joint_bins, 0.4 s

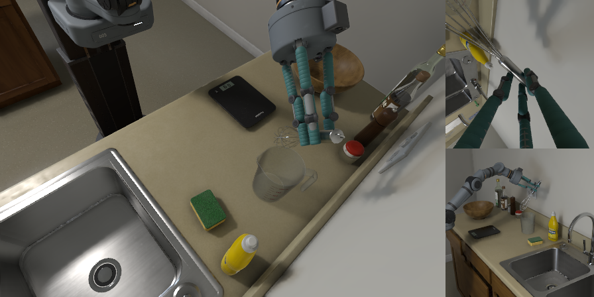R joints -14 0 49 36 -64 62 49, 894 18 377, 76 -42 -49, 55 83 14, 30. Torso joints 837. Camera 938 -274 679, -33 43 -84, 66 74 12

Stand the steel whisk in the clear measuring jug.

119 135 120 176 72 86 206 0 128
